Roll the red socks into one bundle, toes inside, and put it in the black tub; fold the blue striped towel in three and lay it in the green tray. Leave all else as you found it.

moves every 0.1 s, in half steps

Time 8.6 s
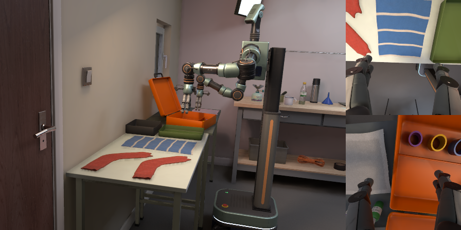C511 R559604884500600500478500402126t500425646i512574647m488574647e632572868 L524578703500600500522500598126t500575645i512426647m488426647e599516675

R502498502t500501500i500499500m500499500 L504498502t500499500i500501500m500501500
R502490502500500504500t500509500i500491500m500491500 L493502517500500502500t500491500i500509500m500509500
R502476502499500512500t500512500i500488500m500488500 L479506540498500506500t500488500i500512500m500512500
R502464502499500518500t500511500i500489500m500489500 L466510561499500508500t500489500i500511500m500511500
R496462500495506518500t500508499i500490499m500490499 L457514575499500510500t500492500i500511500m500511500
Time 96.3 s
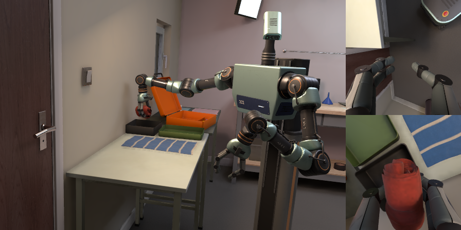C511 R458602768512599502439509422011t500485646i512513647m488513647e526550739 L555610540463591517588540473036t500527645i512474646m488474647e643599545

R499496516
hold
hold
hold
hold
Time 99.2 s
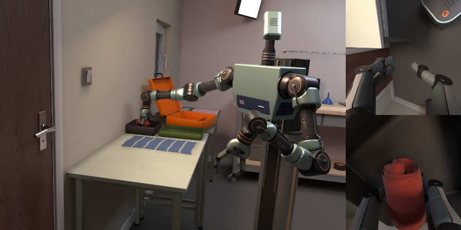C511 R457629784494598518437510423010t500485646i512513647m488513647e532558742 L555611540463591517588540473036t500527645i512474646m488474647e643599545

hold
R502496500t500498499i500503500m500502499
R502492500t500488499i500512500m500512499
R502488498t500478499i500523499m500523498
R504484498t500468498i500527500m500531498
R504470498500500498500t500473499i500527499m500527499
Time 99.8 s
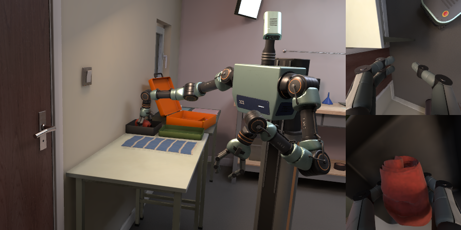C511 R456627784494598518437510423051t500465645i512532647m488533646e532557743 L555611540463591517588540473036t500527645i512474646m488474647e643599545

R504456496500500494500t500476500i500525500m500525500
R502440496499500492500t500484501i500520500m500518501
R503430492499500490500
R507422485499500486500
R512420475501500482500m500501500
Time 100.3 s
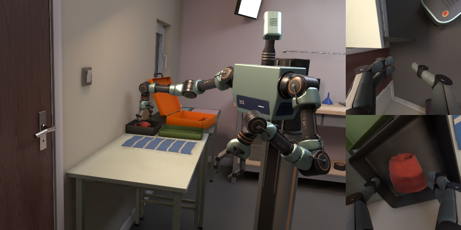C511 R457613783502598517438515423103t500439646i512559647m488560647e530552743 L555611540463591517588540473036t500527645i512474646m488474647e643599545

R517428457501502480500
R522442444500502478500
R519468459501500484500
R511486483
R506498498
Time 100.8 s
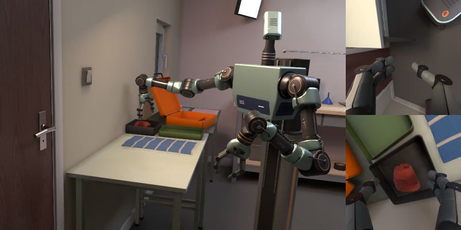C511 R461601774516597518440524423104t500439646i512560647m488560647e528551741 L555611539463591517588540473036t500527645i512474646m488474647e643599545

hold
hold
hold
hold
R502498498
hold
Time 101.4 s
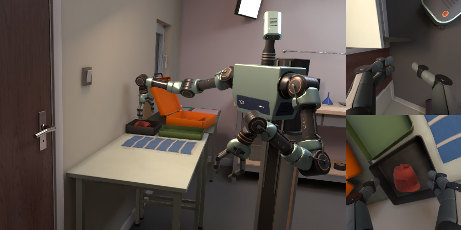C511 R460601774516597518440524423104t500439646i512560647m488560647e528551741 L555611540463591517588540473036t500527645i512474646m488474647e643599545

hold
hold
R507500453498504502500t500509500i500492500m500493500 L488500497502496498500t500502500i500498500m500498499
R509506409498506502500t500513500i500489500m500489500 L474502496504490496500
R514510385496506502500i500489500m500489500 L466502494506488496500m500498500
R511510381496508504500i500489500m500489500 L465502492508488495500
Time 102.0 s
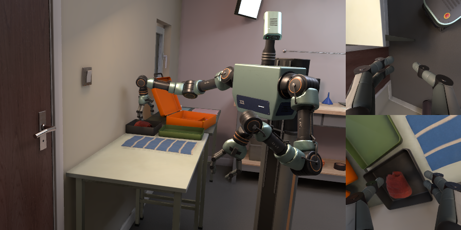C511 R461603759515598517438522425084t500450646i512550647m488551647e532554744 L550611539465592518590539479039t500529645i512472646m488472646e635601548

R513508381494510504500t500503500i500488500m500489500 L465502490508488497500
R512508385492510505500t500504500i500488500m500489500 L465504492506488498500
R512508383492508507500t500506500i500488500m500488500 L462504495504488498500
R512508385492508507500t500508500i500488500m500488500 L460506497502488498500
R514508387491508509500t500509500i500495500m500494500 L460506499500486498500
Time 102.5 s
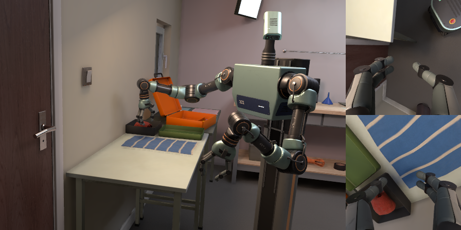C511 R464606729511599511431516429060t500457646i512533647m488534647e534561742 L540612537465592519592537490040t500529645i512472646m488472647e622601553

R514508385489508511500t500511500i500495500m500494500 L458506501498486498500
R514508389489508511500t500508500i500499500m500499500 L462506507494486498500
R514510387487508511500t500508498i500491498m500491498 L465504511492484497500
R512510387485508511500t500503500i500498500m500498500 L465504511492484495500
R510510387485508509500t500509499i500494499m500493499 L465504509491486493500
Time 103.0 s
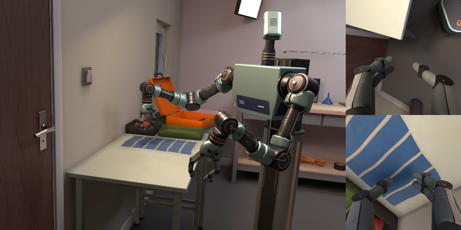C511 R467609699501600500425501433040t500469645i512526646m488526646e534572733 L530614539467594510594533502040t500529645i512472646m488472647e610601564

R508508385485508509500t500519495i500487497m500487497 L466504506493486490500
R506508385485508509500t500500501i500502500m500502500 L466504504497486490500
R504508387485508509500t500494501 L468504502499486490500
R502508388487508509500 L468504500501488490500
R502510386487508509500i500504501 L468502502501488488500
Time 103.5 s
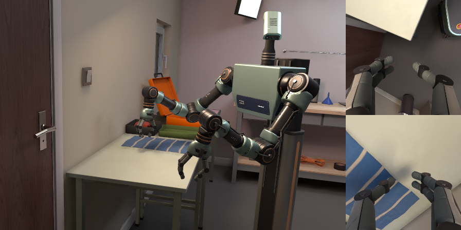C511 R467612669493599487421487440037t500472645i512526646m488527646e534586713 L520616540475597504596525512040t500529645i512472646m488472647e598596571

R500508388491508509500 L470502500501488488500
R500508388492506507500 L470504504501488488500
R502508386496506504500 L470504502501488488500
R504508383500506502500 L468502504501488490500
R506508385504506500500 L468502504499488492500
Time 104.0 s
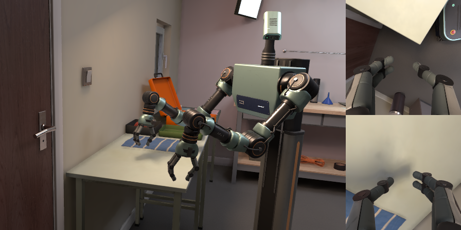C511 R467615639488598483418480446040t500471645i512528647m488528646e537593682 L512617541486599503596513523040t500529645i512472646m488472647e587588571

R508508387508508493500 L468502504497486492500
R512508387511508489500 L468502504497486492500
R518508384515508485500 L466504504499486492500
R522508386515508483500 L466504502500488494500
R520508388511508485500 L466504502500488494500
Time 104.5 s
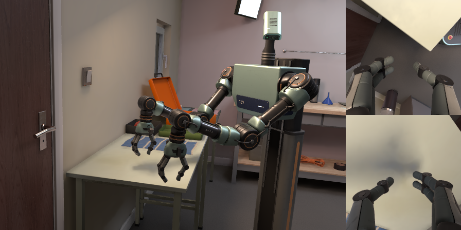C511 R469617613496600493414493450040t500471645i512528647m488528646e537583652 L504619541493600501594507533040t500529645i512472646m488472647e579580570

R520508390507508489500 L464502503500488494500
R517508397504508494500 L466502504498488494500
R515508403500506496500 L468502504498488494500
R509506431500504498500 L478502504500492496500
R506500468 L490498501500496500500
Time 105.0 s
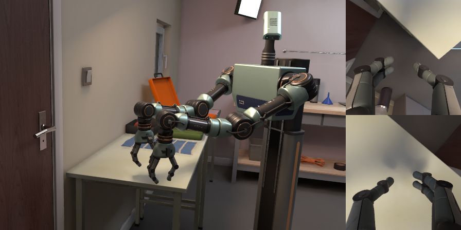C511 R474620584504600498411503455040t500471645i512528647m488528646e532565637 L494620542499600500590501543040t500529645i512472646m488472647e571568567

hold
R504498504
hold
hold
R502498504
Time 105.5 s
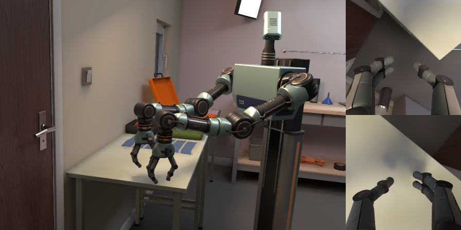C511 R474620583504600498410503456040t500471645i512528647m488528646e532564636 L494620542498600500590502544040t500529645i512472646m488472647e571568567

R502498506
hold
R502498506
R502498504
hold
B500500499
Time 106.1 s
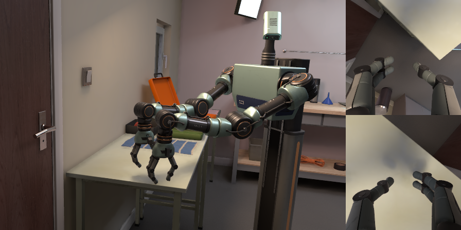C511 R474620584504600498410503456040t500471645i512528647m488528646e532564637 L494620542498600500590502544040t500529645i512472646m488472647e571568567

B499498493
B498493482
B496487468
B494482456
B492478444
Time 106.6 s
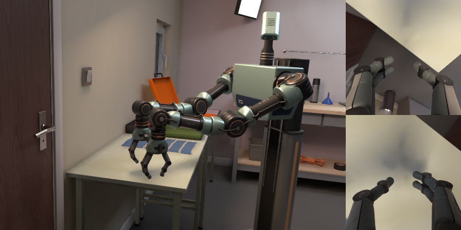C511 R468620601504600498407503463040t500471645i512528647m488528646e531564649 L485621557498600500593502536040t500529645i512472646m488472647e564568577

B491475437
B490472429
B489470424
B488469420
B487469418
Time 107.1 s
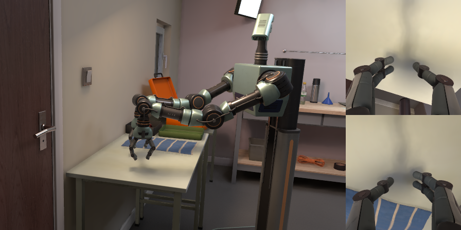C511 R462620658503600497401503488040t500471645i512528647m488528646e535564689 L467621611498600500599502511040t500529645i512472646m488472647e548568610

B488470421
B489471423
B490473430
B491476437
B493479447
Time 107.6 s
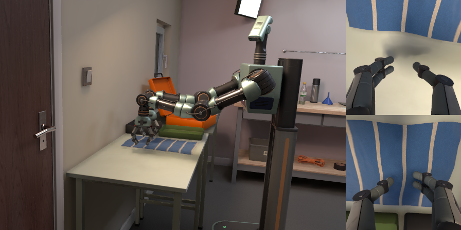C511 R471620716502600495401503514040t500471645i512528647m488528646e549564726 L464620670498600500599502485040t500529645i512472646m488472647e541568647

B495484459
B496489472
B498494484
hold
hold
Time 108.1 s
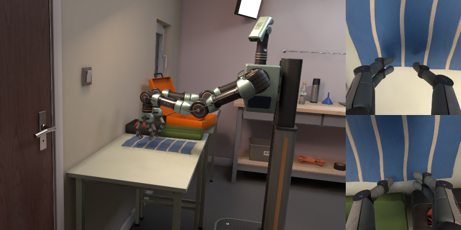C511 R477620736502600495403503523040t500471645i512528647m488528646e556564739 L466620690498600501597502476040t500529645i512472646m488472647e541568660

hold
hold
hold
hold
hold
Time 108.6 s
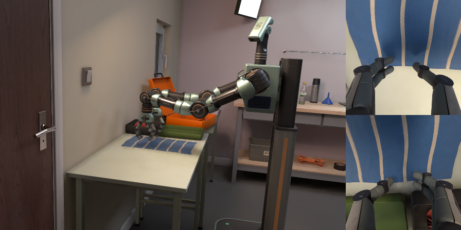C511 R477620735502600495403503523040t500471645i512528647m488528646e556564738 L466620690498600501597502476040t500529645i512472646m488472647e541568660

hold
R506528502504500504500 L504528494
R508554505506500506500 L505556490500498500500
R508560505506498506500 L507560487
R504542506506498504500 L505542492
